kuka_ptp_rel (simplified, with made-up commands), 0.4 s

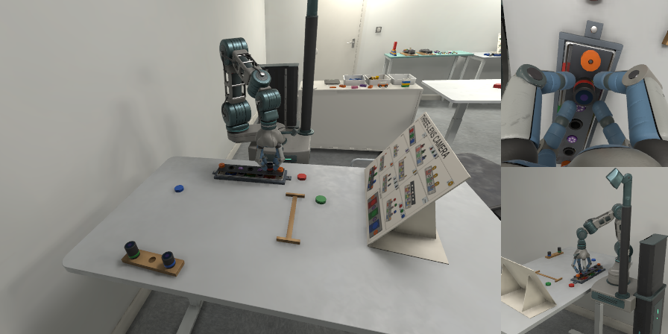R joints 70 -112 0 127 0 53 76, 329 37 68, 0 0 -100, 83 -56 0, 40, tips 0 -29 157, 29 0 157, 0 29 157, -29 0 157. Torso joints 578. Base. Camera 1165 189 568, -82 -23 -52, -23 97 -7

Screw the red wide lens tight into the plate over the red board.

PTP_REL {A1 -5.62, A2 4.20, A3 -3.44, A4 3.82, A5 0.39, A6 -0.53, A7 -46.28}
GRIP(39.9)
